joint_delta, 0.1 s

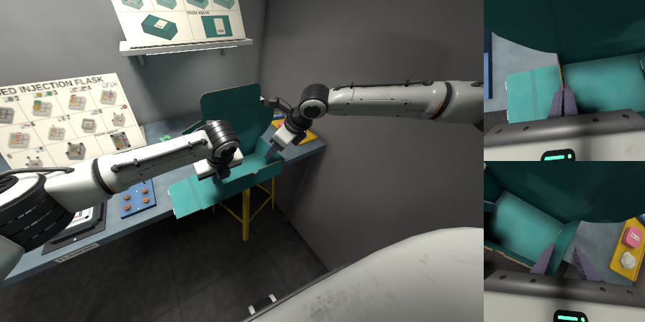R joints 109 65 -116 111 78 -60 22, 527 -312 860, 42 5 -91, 43 -89 15, 49. L joints 81 -4 -89 78 58 -90 89, 513 -84 819, 40 4 -92, 11 -99 0, 3. Torso joints 280. Base. Head -22 44. Camera 143 -31 1253, 67 -27 -69, -38 -93 0

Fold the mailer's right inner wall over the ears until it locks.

R515508484512478519385509 L485500490487500516492499 B500500500
